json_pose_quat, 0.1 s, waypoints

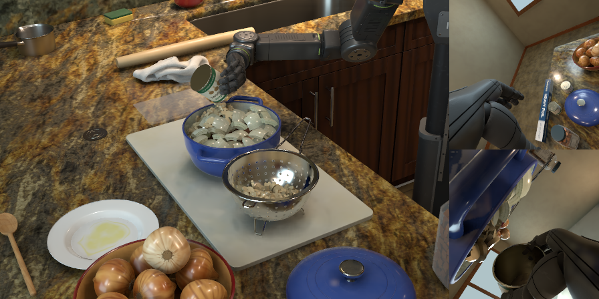R 186 -596 184, 81 -58 -11, 59 80 10, 60, tips 15 5 105, 18 78 106, 3 77 105, -11 76 102, -23 73 92. L 402 -82 600, 0 0 -100, -100 0 0, 81, tips 13 10 103, 18 -89 104, 3 -90 105, -11 -90 102, -24 -88 86. Camera 1559 -98 890, -81 -28 -52, -30 95 -5
{"right": {"position": [0.186, -0.596, 0.184], "rotation": [0.645, 0.264, 0.697, -0.169], "gripper": 0.060, "thumb": [0.015, 0.005, 0.105], "index": [0.018, 0.078, 0.106], "middle": [0.003, 0.077, 0.105], "ring": [-0.011, 0.076, 0.102], "little": [-0.023, 0.073, 0.092]}, "left": {"position": [0.402, -0.082, 0.600], "rotation": [0.000, 0.707, -0.707, -0.001], "gripper": 0.081, "thumb": [0.013, 0.010, 0.103], "index": [0.018, -0.089, 0.104], "middle": [0.003, -0.090, 0.105], "ring": [-0.011, -0.090, 0.102], "little": [-0.024, -0.088, 0.086]}}

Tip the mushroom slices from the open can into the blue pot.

{"right": {"rotation": [0.637, 0.270, 0.702, -0.169], "gripper": 0.045, "thumb": [0.015, 0.038, 0.099], "index": [0.017, 0.062, 0.106], "middle": [0.003, 0.066, 0.104], "ring": [-0.011, 0.072, 0.102], "little": [-0.023, 0.074, 0.092]}, "left": {"position": [0.403, -0.082, 0.599], "rotation": [0.001, 0.707, -0.707, -0.001]}}
